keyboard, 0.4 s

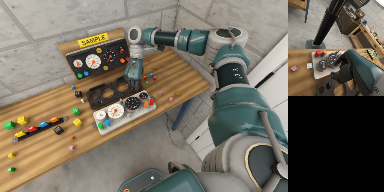R -31 490 406, 1 100 0, -23 0 -97, 13, tips 15 27 124, 15 68 126, 6 43 74, -10 40 66, -21 39 59. Base. Camera 597, 0 82 57, 100 0 0

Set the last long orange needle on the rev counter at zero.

> d22 w49 e29 x1
